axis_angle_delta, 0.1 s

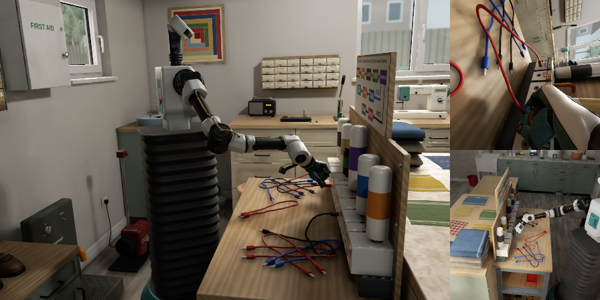R 480 -540 74, 47 -36 -81, 61 79 0, 0, tips 19 38 105, 20 50 106, 7 46 62, -10 44 55, -22 42 50. Base. Camera -402 -1840 593, 31 92 -22, 94 -33 -4

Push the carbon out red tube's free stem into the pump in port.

position: 0.7 -0.6 0.4; rotation: -0.73 -0.68 -0.04 0.8; thumb: 0.3 2.7 -1.9; index: 0.6 -2.3 -2.1; middle: 0.0 0.0 0.0; ring: -0.1 0.0 -0.1; little: 0.0 0.0 0.0
base: 0.0 0.0 0.0
